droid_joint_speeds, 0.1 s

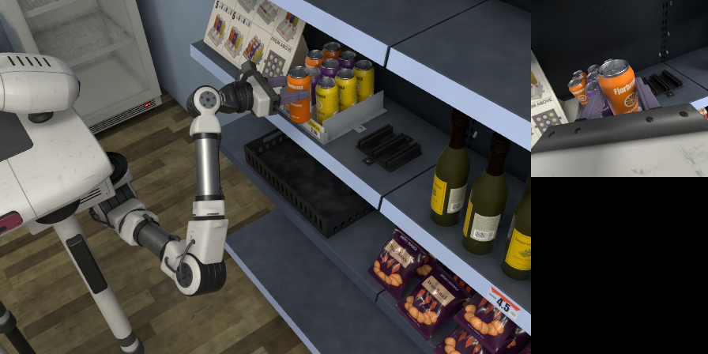R joints 83 88 -36 124 -118 80 44, 686 -208 528, 97 -17 -18, -18 -98 -5, 52. Torso joints 494. Base. Camera 90 -1113 1259, 35 65 -68, 83 -55 -11

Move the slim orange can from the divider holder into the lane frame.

[-0.40, 0.55, -0.23, 0.14, -0.41, 0.56, 1.02, 0.62, 0.000, 0.000, 0.000, 0.00]
